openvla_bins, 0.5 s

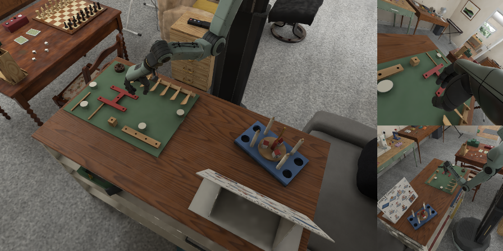R -234 -163 1145, -1 57 82, -99 -13 7, 35, tips 20 30 149, 31 84 150, 8 84 150, -13 48 78. Base. Camera 1851, 2 -57 -82

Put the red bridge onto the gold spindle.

50 125 168 126 164 176 84 128 128 127 128 128 128 128 128 128 128 128 128 128 128 128
